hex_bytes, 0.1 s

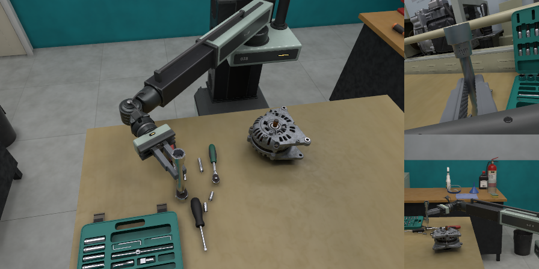R -54 626 421, 60 8 -79, -80 0 -60, 14. Camera 1506, 1 75 66, 100 -1 0

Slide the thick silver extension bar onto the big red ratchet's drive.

8167FA7F8800800800FFF
